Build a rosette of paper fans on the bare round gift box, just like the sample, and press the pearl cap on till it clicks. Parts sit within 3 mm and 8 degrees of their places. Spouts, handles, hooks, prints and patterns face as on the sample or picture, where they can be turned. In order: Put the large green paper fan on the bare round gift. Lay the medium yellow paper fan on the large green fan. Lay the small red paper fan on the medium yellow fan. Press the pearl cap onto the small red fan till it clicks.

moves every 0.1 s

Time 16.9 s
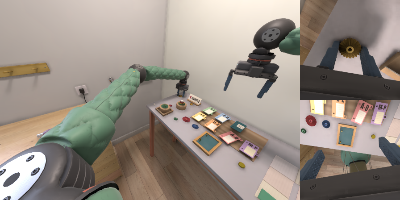C533 R603555348500600500582500443110e671515243 L578631471500600500582500443043e479547395

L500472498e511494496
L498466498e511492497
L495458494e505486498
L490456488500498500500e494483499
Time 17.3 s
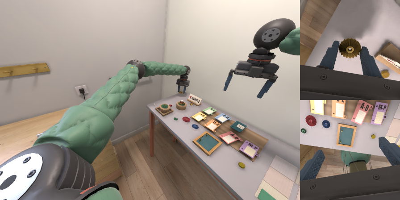C533 R603555348500600500582500443110e671515243 L578620471500600500582500443043e476539394

L481466476e477483501
L470480465499497500500e462486502
L465491459499497500500e456491502
L464496457499497500500e457494501
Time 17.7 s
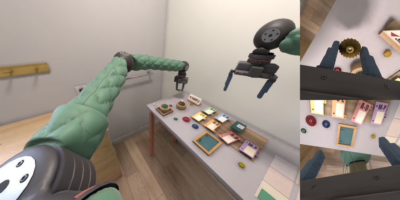C533 R603555348500600500582500443110e671515243 L568609458500600501584500446043e458530395

L464499455e457495499
L464499455499498500500e460496498
L465499456499497500500e463498497
L464499455500497501500e463500496
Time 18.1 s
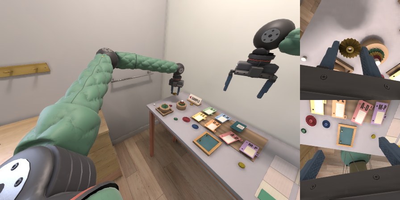C533 R603555349500600500582500443110e671516243 L553609440501600500586500449043e437526393

L464499455500497501500e464501495
L465499457499497500500e466501494
L468499460499497500500e469500493
L472499464
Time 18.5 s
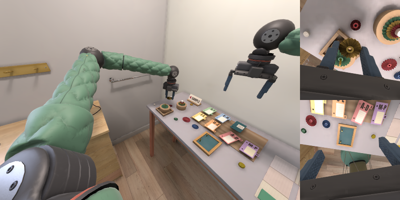C533 R603556349500600500582500443110e672516243 L539609423501600501588500453043e420524389

L477500470
L481502476499499500500
L487504483499498500500
L493506489
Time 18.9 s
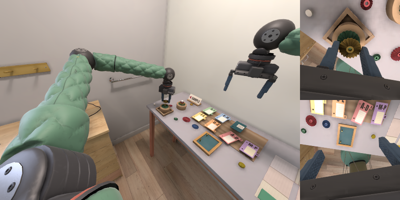C533 R603555349500600500582500443110e672516243 L532610414501600500589499454043e410526387

L497504495
hold
hold
hold
hold
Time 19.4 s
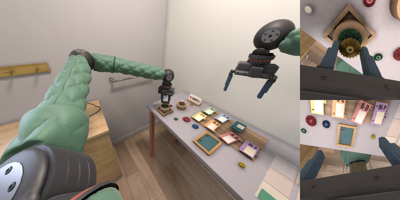C533 R603555349500600500582500443110e672516243 L530611413501600500589499455043e409527387

hold
L501499498
hold
L501498499
hold
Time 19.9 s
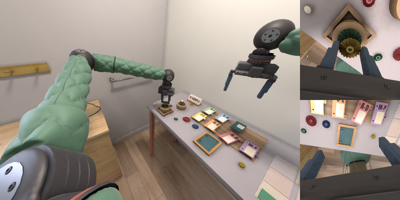C533 R603555349500600500582500443110e672516243 L531611413500600500589499455043e410527387

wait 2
L500500498
L500501498e509499503
L500503498
L500503499
